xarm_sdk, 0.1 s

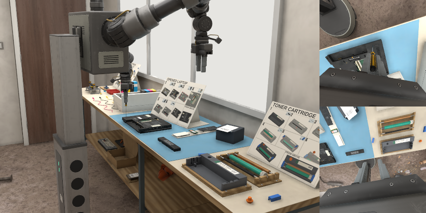R 449 -291 1241, 0 0 -100, -1 -100 0, 30. L 367 422 957, 0 1 -100, 54 84 1, 14. Base. Camera -498 -1609 1457, 47 85 -24, 88 -48 0
right.set_servo_cartesian([448.7, -291.2, 1241.4, 180.0, -0.1, -0.3])
right.set_gripper_position(231)
left.set_servo_cartesian([366.6, 422.4, 956.9, 179.5, -0.1, 147.5])
left.set_gripper_position(105)
base.move(0.0, 0.0, 0.0)

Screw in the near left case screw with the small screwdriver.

right.set_servo_cartesian([449.2, -290.6, 1241.5, 180.0, -0.1, -0.3])
left.set_servo_cartesian([365.4, 422.2, 954.7, 180.0, 0.1, 116.5])
left.set_gripper_position(0)
